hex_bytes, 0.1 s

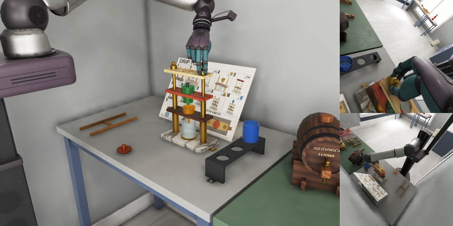R 107 228 1012, 0 100 0, -26 0 -97, 19, tips 13 29 124, 24 62 125, 5 63 125, -11 42 56, -22 41 51. Base. Camera 526, -1 36 93, 100 4 0

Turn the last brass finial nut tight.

800800800800800800C347FD7DF80380181B80180081D803800800800800800800800800800
